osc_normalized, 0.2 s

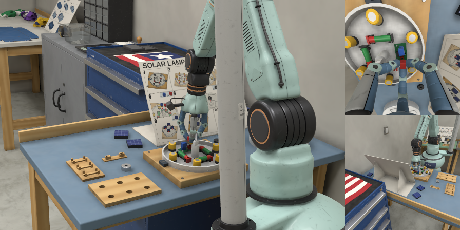R 384 -100 75, 2 3 -100, 76 -65 -1, 9, tips 0 -13 146, 13 8 146, -8 6 146. Base. Camera -664 842 655, 73 -60 -34, -62 -78 4

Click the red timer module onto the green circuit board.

[0.000, 0.000, 0.000, 0.000, 0.000, 0.000, 1.00, 0.000, 0.000, 0.000, 0.000, 0.000, 0.000, 0.000, 0.000, 0.000, 0.000, 0.000, 0.000]
